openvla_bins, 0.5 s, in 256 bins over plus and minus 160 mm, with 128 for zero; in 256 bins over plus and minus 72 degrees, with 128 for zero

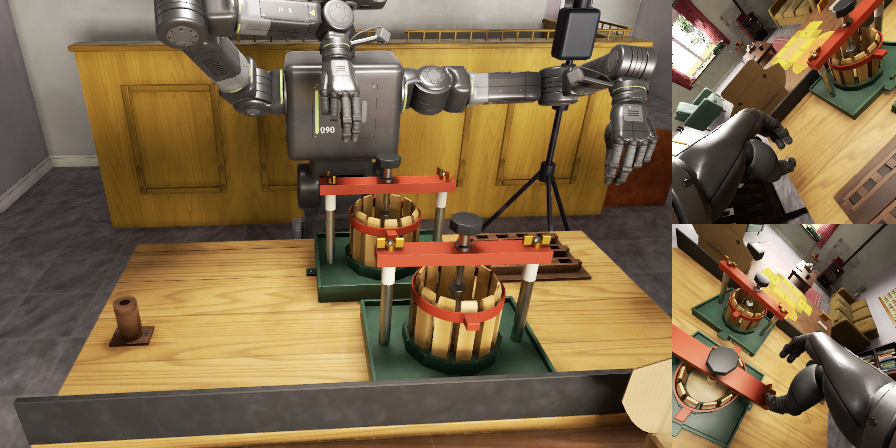R 23 -196 1080, 0 89 46, 12 45 -88, 63, tips 15 8 124, 24 86 125, 6 86 125, -10 41 65, -21 39 59. L 545 -98 1036, -1 89 46, 19 -45 87, 19, tips 15 -29 125, 24 -64 126, 7 -64 126, -10 -40 66, -21 -39 60. Base. Camera 674, 0 -89 -46

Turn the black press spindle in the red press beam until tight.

89 125 122 129 129 129 168 128 128 128 128 128 128 128 128 128 128 127 129 128 128 128 128 128 128 128 128 128 52 128 128 128 128 128 128 128 128 128 128 128 128 128 128 128 128 128 128
